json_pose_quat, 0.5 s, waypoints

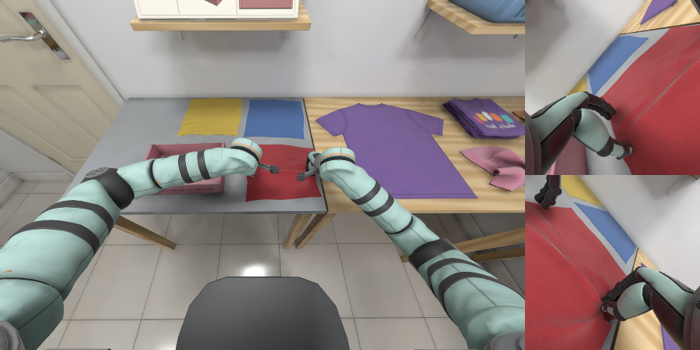R 524 -162 773, 3 0 -100, 100 0 3, 0, tips 13 31 104, 18 39 104, 4 37 105. L 535 34 782, 1 1 -100, -100 -1 -1, 52, tips 13 -7 105, 18 -71 105, 4 -72 105. Base. Head 0 45. Camera 180 0 1280, 54 0 -84, 0 -100 0
{"right": {"position": [0.524, -0.162, 0.773], "rotation": [0.013, 0.706, 0.708, 0.011], "gripper": 0.000, "thumb": [0.013, 0.031, 0.104], "index": [0.018, 0.039, 0.104], "middle": [0.004, 0.037, 0.105]}, "left": {"position": [0.535, 0.034, 0.782], "rotation": [0.004, -0.709, 0.705, -0.001], "gripper": 0.052, "thumb": [0.013, -0.007, 0.105], "index": [0.018, -0.071, 0.105], "middle": [0.004, -0.072, 0.105]}, "base": [0.000, 0.000, 0.000], "head": [0.001, 0.787]}

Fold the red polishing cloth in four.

{"right": {"position": [0.524, -0.163, 0.770], "rotation": [0.012, 0.706, 0.708, 0.011], "thumb": [0.020, 0.071, 0.077], "index": [0.013, 0.012, 0.085], "middle": [0.005, 0.024, 0.096]}, "left": {"position": [0.538, 0.033, 0.781], "rotation": [0.001, -0.709, 0.705, 0.003], "middle": [0.003, -0.072, 0.105]}}
